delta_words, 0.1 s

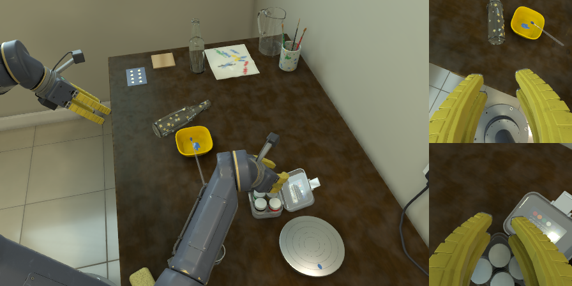R 165 782 562, 53 71 47, 67 0 -74, 26. L -304 648 671, 54 81 23, 63 -20 -75, 44. Camera 832, 0 76 65, 100 0 0

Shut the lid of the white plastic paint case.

R up 17 tipaway 0 close 2 L close 1
